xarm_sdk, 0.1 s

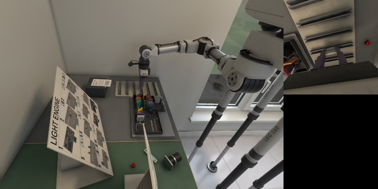R 613 -354 847, 0 0 -100, -1 -100 0, 35. Base. Camera 751 476 1389, -14 -79 -60, -99 10 10
arm.set_servo_cartesian([612.9, -354.5, 847.1, -180.0, -0.1, -0.4])
arm.set_gripper_position(274)
base.move(0.0, 0.0, 0.0)

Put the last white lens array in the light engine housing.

arm.set_servo_cartesian([612.9, -354.5, 848.0, -180.0, -0.1, -0.4])
arm.set_gripper_position(0)
base.move(0.1, 0.0, 0.0)
